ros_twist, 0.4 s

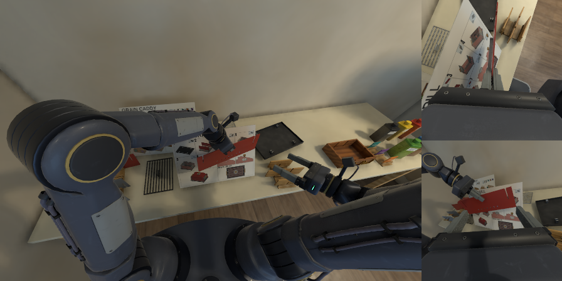R 291 -300 332, 77 59 -23, 52 -79 -32, 110. L 415 -135 279, 16 -49 -86, -95 -32 1, 2. Base. Camera 49 -10 789, 63 -7 -77, -11 -99 0

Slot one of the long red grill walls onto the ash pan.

right_twist: {linear: {x: 0.000, y: -0.001, z: 0.000}, angular: {x: 0.00, y: 0.00, z: 0.00}}
right_gripper: {position: 0.110}
left_twist: {linear: {x: 0.000, y: -0.001, z: 0.000}, angular: {x: 0.00, y: 0.00, z: 0.00}}
left_gripper: {position: 0.000}
cmd_vel: {linear: {x: 0.108, y: -0.278}, angular: {z: -0.117}}
